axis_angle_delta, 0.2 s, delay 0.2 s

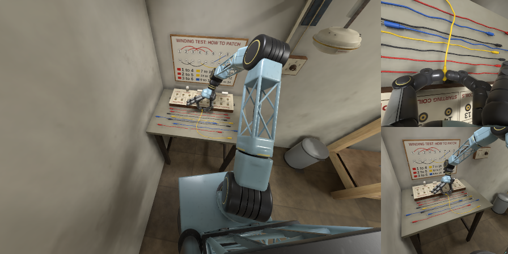R 714 19 36, -36 39 -85, 25 91 32, 2, tips 0 -13 157, 30 126 156, 0 12 160, -30 126 155. Base. Camera 12 195 787, 58 -7 -81, -12 -99 0

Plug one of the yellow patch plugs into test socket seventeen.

position: 1.9 -0.9 1.2; rotation: 0.18 -0.92 -0.34 6.4; gripper: 0.0; thumb: 0.0 1.3 -0.7; index: 0.0 0.0 0.0; middle: 0.0 -2.2 -1.4; ring: 0.0 0.0 0.0
base: 0.0 0.0 0.0
